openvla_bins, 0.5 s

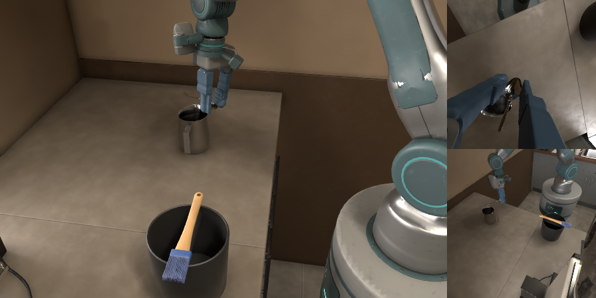R -40 -104 991, -7 86 50, -75 28 -59, 27. Camera 684, 0 -81 -58

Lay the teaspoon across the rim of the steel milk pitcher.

117 123 185 126 78 90 41
